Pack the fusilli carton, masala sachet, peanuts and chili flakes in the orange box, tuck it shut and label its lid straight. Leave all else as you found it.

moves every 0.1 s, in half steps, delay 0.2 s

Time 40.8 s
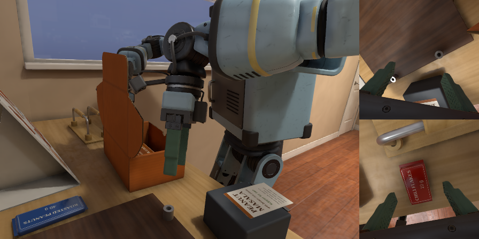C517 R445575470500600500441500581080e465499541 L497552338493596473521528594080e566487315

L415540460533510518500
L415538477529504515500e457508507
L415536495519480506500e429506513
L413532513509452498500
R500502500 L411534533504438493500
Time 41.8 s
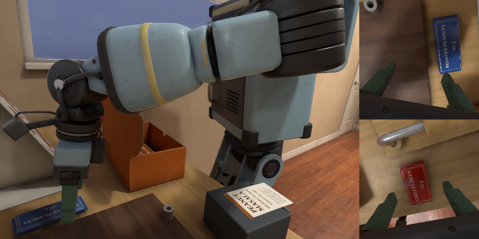C517 R445575470500600500441499581080e465499541 L451570337488599496468500595080e534494325

L441516534501462496500
L476504515
hold
L500500498
hold
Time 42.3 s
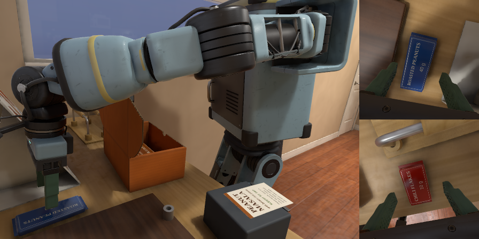C517 R445575470500600500441499581080e465499541 L436574346493600495437500578073e514498342

hold
hold
hold
hold
hold
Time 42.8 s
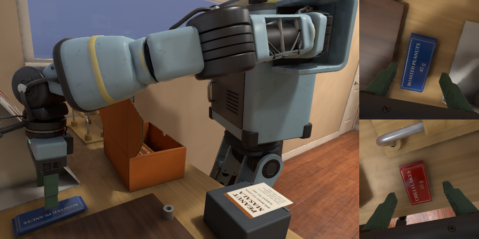C517 R445575470500600500441500581080e465499541 L436574346493600495438500578073e514498342

hold
L500504500
L500506500
hold
hold
L502502500500500500491
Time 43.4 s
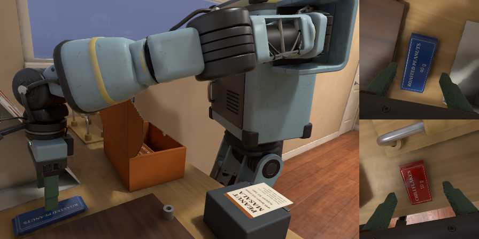C517 R445575470500600500441499581080e465499541 L436575346493600495438500578073e514498342

L508510502
R500504500 L511522505
R504526499 L509534504
R507548497498498500500 L502540500
R504554499 L498542500
